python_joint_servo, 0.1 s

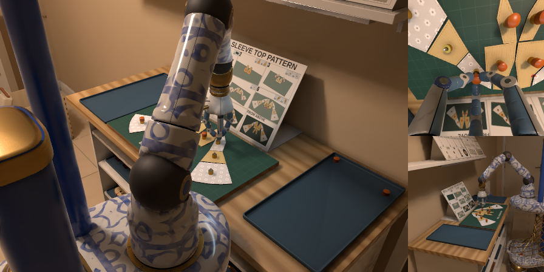R joints -26 39 12 96 -11 46 -10, 466 279 59, 0 -1 -100, 59 80 0, 12, tips 0 -13 146, 13 7 145, -12 7 145. Torso joints 508. Base. Camera -204 -431 693, 54 63 -55, 76 -65 0
arm.servo_j([-0.450, 0.674, 0.215, 1.683, -0.198, 0.807, -0.178])
arm.gripper.move(0.012)
arm.move_thumb(0.000, -0.013, 0.146)
arm.move_index(0.013, 0.007, 0.145)
arm.move_middle(-0.012, 0.007, 0.145)
torso.move(0.508)
base.move(0.000, 0.000, 0.000)

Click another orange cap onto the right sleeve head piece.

arm.servo_j([-0.450, 0.679, 0.213, 1.691, -0.200, 0.794, -0.177])
arm.gripper.move(0.000)
arm.move_thumb(0.000, 0.001, 0.139)
arm.move_index(-0.005, -0.003, 0.134)
arm.move_middle(0.007, -0.003, 0.134)
